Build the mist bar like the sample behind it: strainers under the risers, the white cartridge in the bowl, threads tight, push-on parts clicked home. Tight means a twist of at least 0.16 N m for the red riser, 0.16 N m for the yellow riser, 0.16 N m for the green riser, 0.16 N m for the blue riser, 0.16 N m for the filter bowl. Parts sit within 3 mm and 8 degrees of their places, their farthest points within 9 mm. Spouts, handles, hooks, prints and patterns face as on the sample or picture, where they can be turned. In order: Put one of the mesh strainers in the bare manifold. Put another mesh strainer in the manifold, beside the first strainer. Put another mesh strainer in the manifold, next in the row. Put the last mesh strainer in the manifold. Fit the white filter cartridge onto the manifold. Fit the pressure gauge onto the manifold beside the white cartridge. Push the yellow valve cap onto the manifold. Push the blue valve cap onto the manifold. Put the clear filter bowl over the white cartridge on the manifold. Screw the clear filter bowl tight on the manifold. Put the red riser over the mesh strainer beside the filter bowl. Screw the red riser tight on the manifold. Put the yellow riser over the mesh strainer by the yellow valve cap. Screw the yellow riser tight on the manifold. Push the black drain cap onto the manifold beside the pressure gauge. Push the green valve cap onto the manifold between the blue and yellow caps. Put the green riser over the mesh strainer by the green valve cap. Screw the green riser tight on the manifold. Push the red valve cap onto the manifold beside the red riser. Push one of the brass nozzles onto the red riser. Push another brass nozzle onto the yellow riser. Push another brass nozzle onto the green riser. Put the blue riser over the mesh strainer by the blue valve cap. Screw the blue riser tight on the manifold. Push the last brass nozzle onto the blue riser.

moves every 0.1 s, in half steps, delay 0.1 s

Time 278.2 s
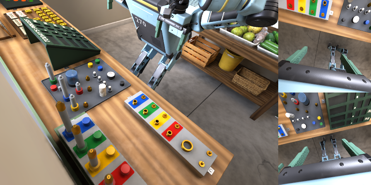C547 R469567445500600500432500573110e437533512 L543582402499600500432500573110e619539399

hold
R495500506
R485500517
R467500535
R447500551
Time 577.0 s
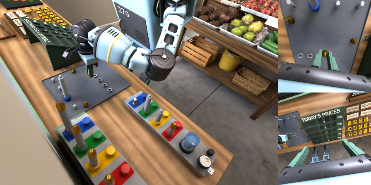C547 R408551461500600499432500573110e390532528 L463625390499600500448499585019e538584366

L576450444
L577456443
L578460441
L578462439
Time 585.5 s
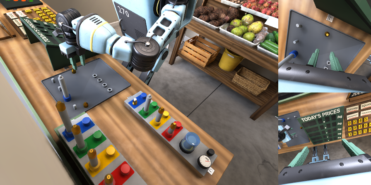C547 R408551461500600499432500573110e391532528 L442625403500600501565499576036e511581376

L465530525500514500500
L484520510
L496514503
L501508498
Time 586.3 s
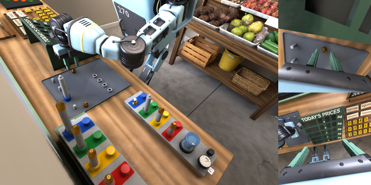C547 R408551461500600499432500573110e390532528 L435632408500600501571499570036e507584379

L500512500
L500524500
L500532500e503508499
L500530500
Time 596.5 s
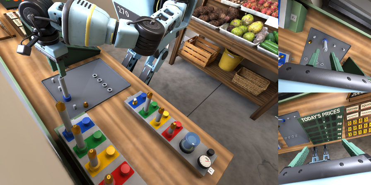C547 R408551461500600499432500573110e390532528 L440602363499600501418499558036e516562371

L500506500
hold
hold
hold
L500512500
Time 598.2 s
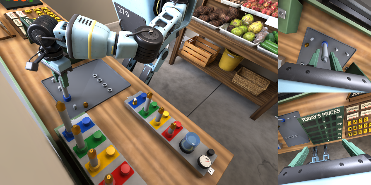C547 R408551461500600499432500573110e390532528 L440616363499600501418499558019e517569370

hold
hold
hold
L500486500
L500472500
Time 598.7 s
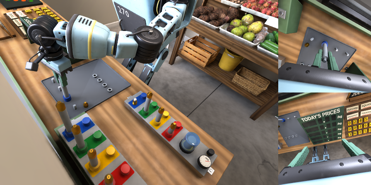C547 R408551461500600499432500573110e390532528 L440615363499600501418499558019e517569370

L504462500
L512462499500496500500
L539466498500488500500e536482482
L570474495500478500500e571486471
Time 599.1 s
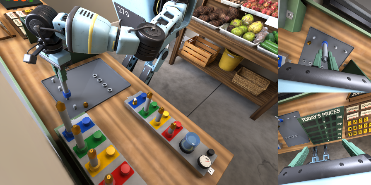C547 R408551461500600499432500573110e390532528 L444607363499600501416499554019e520565369

L596478493500470500500
L607480492501468498500
L611482494501466498500
L609484493501466498500
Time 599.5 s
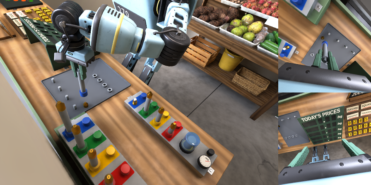C547 R408551461500600499432500573110e390532528 L463603362499600500407499537019e536564364

L611484494503466499500
L612484492503466499500
L612486492500464500500
L611488494500464500500e609492515
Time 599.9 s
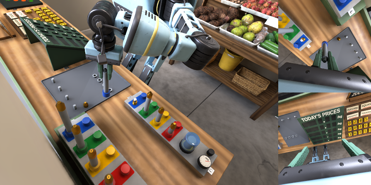C547 R408551461500600499432500573110e390532528 L489600360499600500400499509019e565564362

L609488493501466498500e605488523
L605490493501468498500
L581498495501474498500
L554506496501484498500
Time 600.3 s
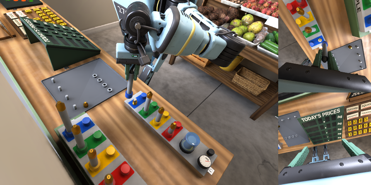C547 R408551461500600499432500573110e390532528 L511598359499600500401499485019e585563368

L526508498500492500500
L507510499
L500508500
L498506499
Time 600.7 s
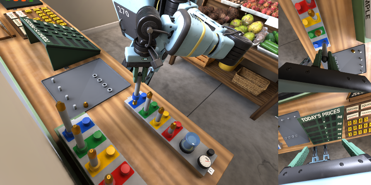C547 R408551461500600499432500573110e390532528 L514600359499600500402499482019e589563370

hold
hold
L500500500
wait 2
L500502500
L500504500
L500508500
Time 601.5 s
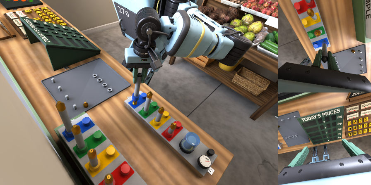C547 R408551461500600499432500573110e391532528 L514601359499600500402499482019e589563370

L500510500
L499512502
L499512502
L500512500
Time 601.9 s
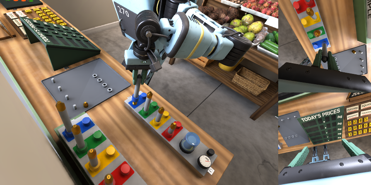C547 R408551461500600499432500573110e391532528 L514603359499600500402499482019e589564370

L500512500
L502512501
L502512501
L500512500
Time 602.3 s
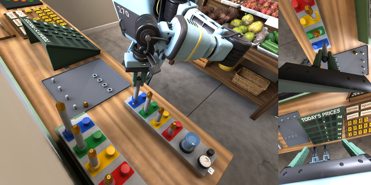C547 R408551461500600499432500573110e390532528 L514605359499600500402499482019e590564370

L498512499
L500510500
hold
L500502500
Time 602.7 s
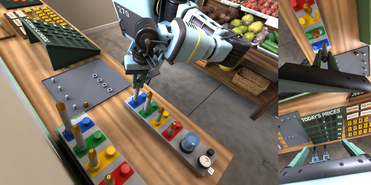C547 R408551461500600499432500573110e391532528 L514607359499600500402499482019e590565370

hold
hold
L500502500500528500500
L500502500500558500500
L500502500500584500500
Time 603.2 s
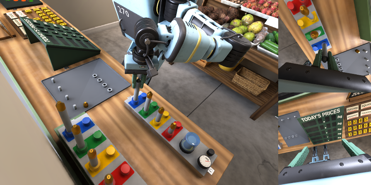C547 R408551461500600499432500573110e390532528 L514607359499600500400499502019e590565370

L500502500500598500500
L500502500500604500500
L500502500500606500500e500496500
L500502500500606500500
